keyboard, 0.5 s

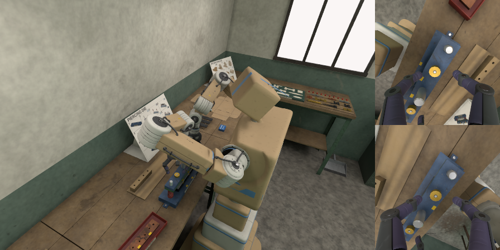R 76 786 912, -2 100 -6, 100 2 9, 61, tips 0 -39 145, 0 39 146. L -1 784 770, 0 100 0, -100 -1 -10, 61, tips 0 39 146, 0 -39 146. Base. Camera 938, 4 55 84, 100 -7 0

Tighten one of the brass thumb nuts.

R> a3 f7 s3 q2 j1 x1 L> d5 f7 w2 q2
